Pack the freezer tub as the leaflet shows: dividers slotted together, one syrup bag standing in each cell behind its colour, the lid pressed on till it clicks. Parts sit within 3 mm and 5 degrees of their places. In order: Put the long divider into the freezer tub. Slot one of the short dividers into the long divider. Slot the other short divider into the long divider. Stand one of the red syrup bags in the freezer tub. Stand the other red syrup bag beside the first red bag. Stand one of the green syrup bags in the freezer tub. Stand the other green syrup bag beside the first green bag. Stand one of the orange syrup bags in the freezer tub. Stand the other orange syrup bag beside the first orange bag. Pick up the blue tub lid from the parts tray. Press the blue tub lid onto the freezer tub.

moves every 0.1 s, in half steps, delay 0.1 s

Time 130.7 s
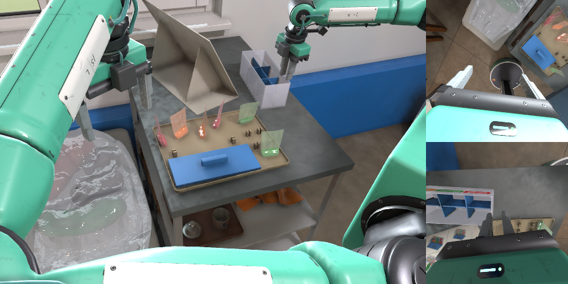C543 R565648487499600501550501414022e659584479 L463595364500600500567500574110e458564273

R461508401498468501500e448490509
R438508415498468501500
R421506433497468499500
R407506453500468500500
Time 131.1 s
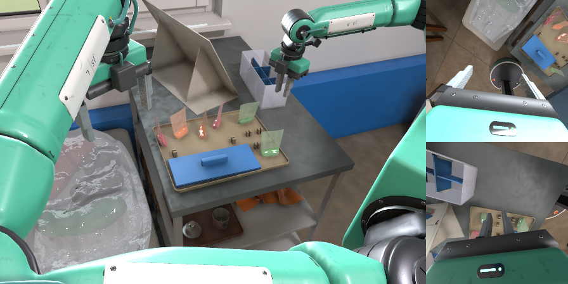C543 R557650466500600501570501429022e650583481 L463596364500600500567500574110e458565273

R402506469500468500500
R396504479500468500500
R397504487501468502500e393500487
R396504496501468502500
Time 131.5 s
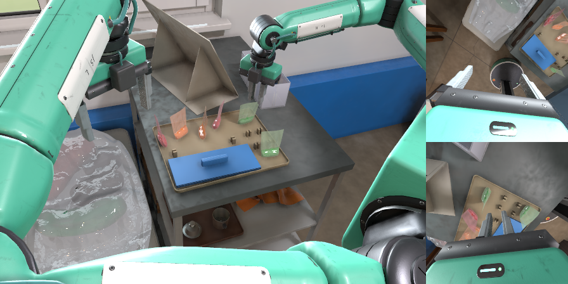C543 R532652458501600500587500451022e620583480 L463596364500600500567500574110e458564273

R400502503501470502500
R422502505500476500500
R447500505501484502500
R476500504501492502500
